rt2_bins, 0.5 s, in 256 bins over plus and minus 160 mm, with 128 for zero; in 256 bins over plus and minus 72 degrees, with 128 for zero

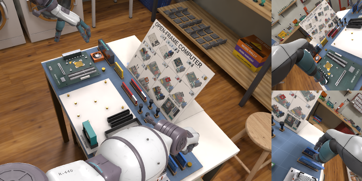R 903 -421 82, 0 0 -100, 99 12 0, 17, tips 21 39 153, 30 77 155, 6 76 155. L 678 250 178, 1 0 -100, -95 31 -1, 119, tips 22 14 152, 30 -130 154, 6 -130 154. Camera 501 -738 926, 33 58 -75, 91 -41 8

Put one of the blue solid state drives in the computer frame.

0 128 128 127 128 128 128 225 128 130 128 128 126 128 128 127 129 128 128 128 128 128 128 0 128 128 128 128 128 128 128 128 128
